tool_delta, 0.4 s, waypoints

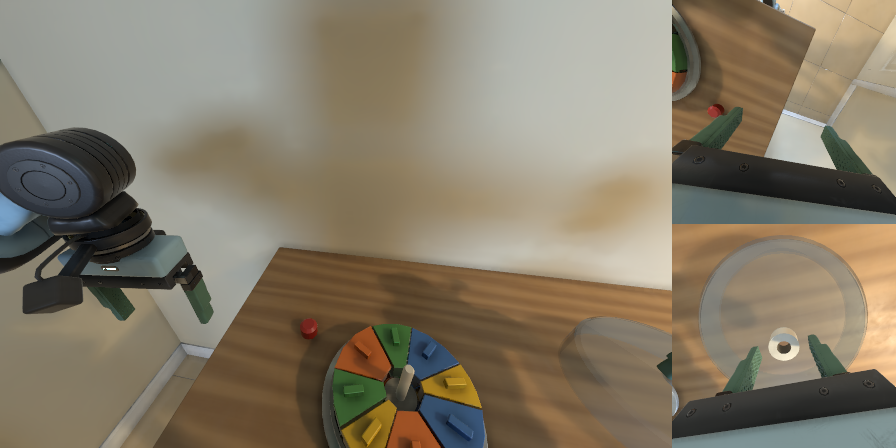R 562 378 172, 2 100 0, 99 -2 -16, 66. L -248 278 208, -1 100 1, -100 -1 4, 110. Base. Camera 477, 0 53 85, 100 0 0

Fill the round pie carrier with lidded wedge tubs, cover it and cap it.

R499500520500500500500 L500500500
